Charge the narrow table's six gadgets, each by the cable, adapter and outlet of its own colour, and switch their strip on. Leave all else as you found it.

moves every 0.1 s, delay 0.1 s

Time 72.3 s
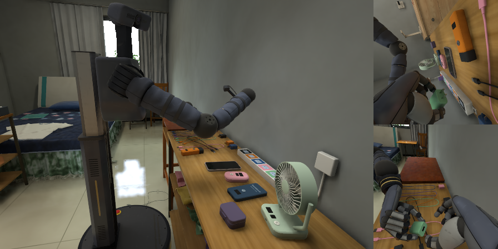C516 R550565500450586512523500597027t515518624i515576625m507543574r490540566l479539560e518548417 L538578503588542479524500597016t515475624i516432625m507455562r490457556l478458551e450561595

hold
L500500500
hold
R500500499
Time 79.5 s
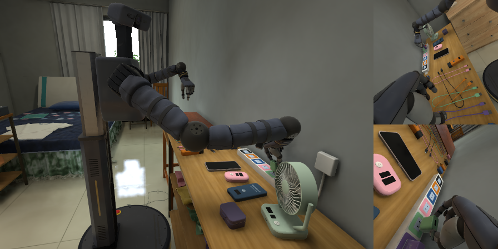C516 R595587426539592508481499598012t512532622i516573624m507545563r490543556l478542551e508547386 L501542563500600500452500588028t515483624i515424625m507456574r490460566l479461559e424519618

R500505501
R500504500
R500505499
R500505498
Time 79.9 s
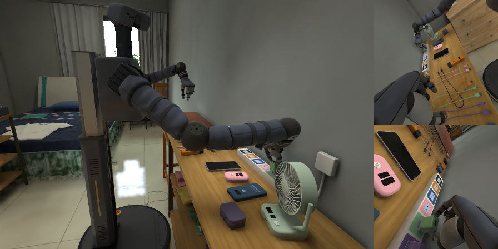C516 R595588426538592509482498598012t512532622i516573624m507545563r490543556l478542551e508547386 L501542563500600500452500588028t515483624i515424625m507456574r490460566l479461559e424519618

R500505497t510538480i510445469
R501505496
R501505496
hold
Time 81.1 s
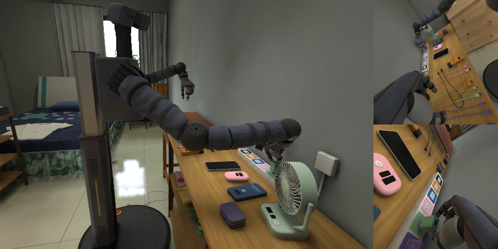C516 R595588425539592509481498598013t514532622i514573624m507545563r490543556l478542551e508547386 L500542563501600500452500588028t515483624i515424625m507456574r490460566l479461559e424519618

R499498499498496501500
R500496499499497500500
R500496500
hold
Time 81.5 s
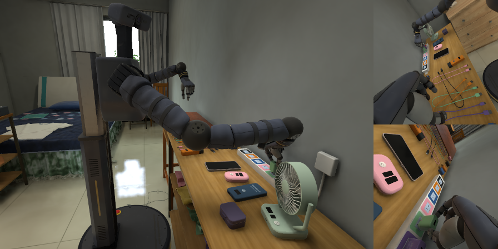C516 R595587425538592509477500597013t517531623i514573624m507545563r490543556l478542551e509546387 L501542563500600500452500588028t515483624i515424625m507456574r490460566l479461559e424519618

hold
hold
R502501502500499499500
R503502503500499498500
R503503503
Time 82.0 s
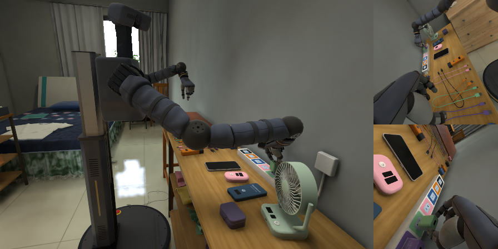C516 R595587425539592509477500597013t517531623i514573624m507545563r490543556l478542551e509546387 L501542563500600500452500588028t515483624i515424625m507456574r490460566l479461559e424519618

R501504501
hold
R500503499t504538480
R500503497
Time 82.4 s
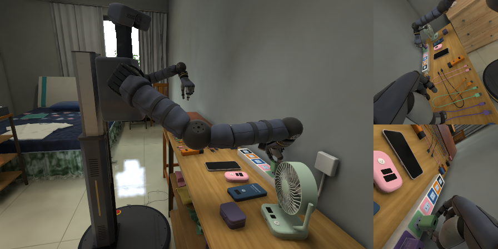C516 R596588426540591509476500597013t517531623i514573624m507545563r490543556l478542551e509546388 L501542563500600500452500588028t515483624i515424625m507456574r490460566l479461559e424519618

R501503496
R501503495
hold
R500500499
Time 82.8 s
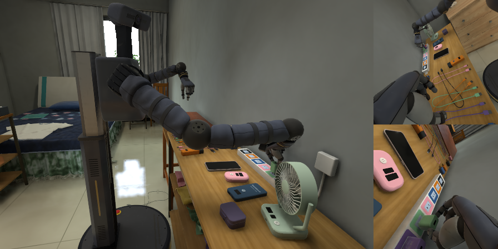C516 R596589425540591510476500597013t517531623i514573624m507545563r490543556l478542551e509546388 L501542563500600500452500588028t515483624i515424625m507456574r490460566l479461559e424519618

R499501500t502538480
R499502501
R500503500
hold
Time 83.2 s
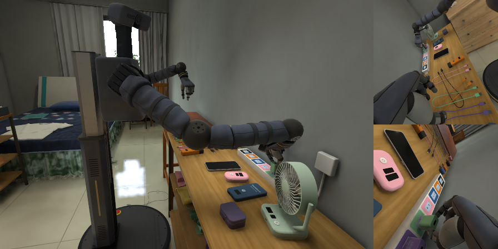C516 R596589425540591510476500597013t517531623i514573624m507545563r490543556l478542551e509547388 L501542563500600500452500588028t515483624i515424625m507456574r490460566l479461559e424519618

hold
hold
R500506499
R500510498
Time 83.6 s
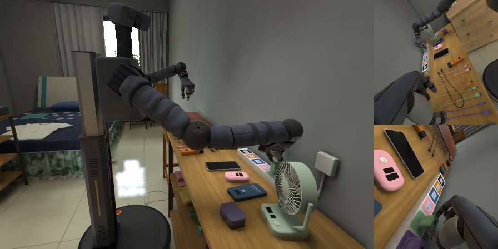C516 R596589425540591510476500597013t516531623i514573624m507545563r490543556l478542551e509547388 L501542563500600500452500588028t515483624i515424625m507456574r490460566l479461559e424519618

R500512497
R500512497
R500511497
hold
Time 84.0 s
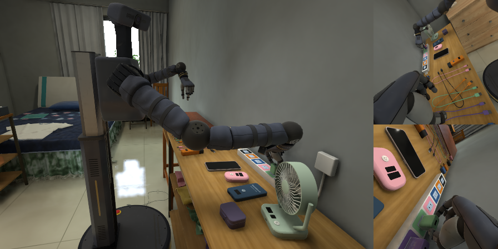C516 R596591425540591510476500597012t514532622i514574624m507545563r490543556l478542551e509547388 L500542564501600500452500588028t515483624i515424625m507456574r490460566l479461559e424519618

hold
Rt503529488i508454481
Rt501510497i503483497
Rt500499500i500501500
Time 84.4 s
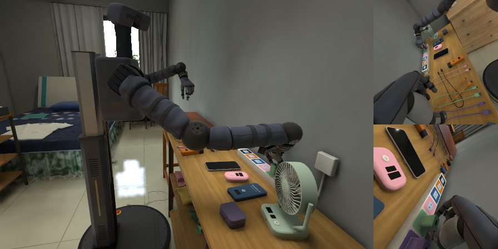C516 R596591425540591510476499597013t513532622i514574624m507545563r490543556l478542551e509548388 L500542564501600500452500588028t515483624i515424625m507456574r490460566l479461559e424519618

Rt500499499i499503500
Ri500502500
hold
R500499500t502495502i502498501m499498512r500497510l501497508
